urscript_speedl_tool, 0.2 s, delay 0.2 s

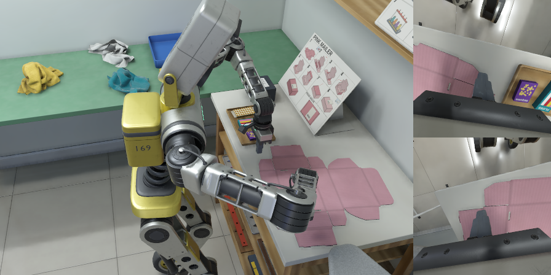R 295 1070 811, 0 100 2, -23 -2 97, 0. L 212 1070 1159, 1 100 -2, -23 2 97, 0. Base. Camera 1121, 0 66 75, 100 0 0

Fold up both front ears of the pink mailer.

speedl(in_tool([0.000, 0.000, 0.000, 0.00, 0.00, 0.00]), a=5) # right
rq_move(254) # right
speedl(in_tool([0.001, 0.003, -0.002, 0.00, 0.00, 0.00]), a=5) # left
rq_move(255) # left
set_base([0.000, 0.000, 0.00])
